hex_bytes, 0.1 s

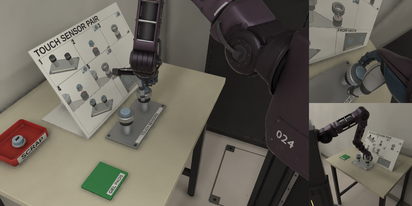R -34 548 730, 0 100 0, 5 0 100, 60, tips 13 3 105, 20 75 105, 5 75 106, -8 34 55, -18 32 50. Base. Camera 630, 0 63 77, 100 0 0

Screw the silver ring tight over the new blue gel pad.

8008008008008008004CC7FD8488008047AE8007FF7AD801800800800800800800800800800
